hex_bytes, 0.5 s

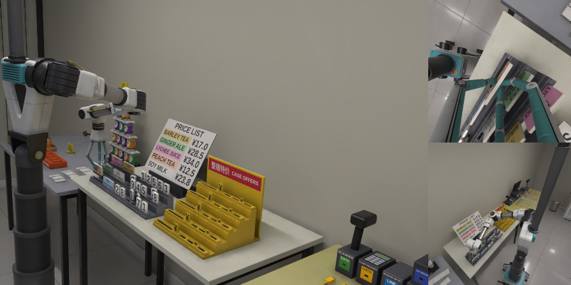R -550 686 2113, 0 100 0, 78 0 63, 3, tips 0 -13 199, 3 4 199, -5 4 198. Base. Camera 774, 1 24 97, 100 -6 0

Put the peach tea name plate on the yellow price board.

2F680C64381880D800FFF800800800800800800800800800800800800
